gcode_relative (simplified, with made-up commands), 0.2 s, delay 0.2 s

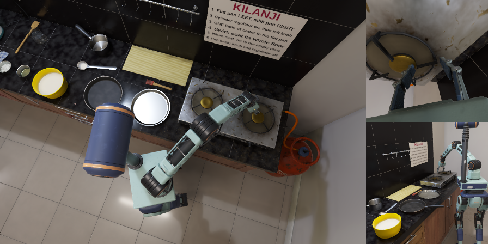R 669 339 947, 42 13 -90, -28 96 1, 76. Base. Camera 149 -59 2244, 6 28 -96, 98 -20 0

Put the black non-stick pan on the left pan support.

G91 G1 X-2.0 Y1.1 Z15.0 A-0.7 B0.1 C0.5 S76.4
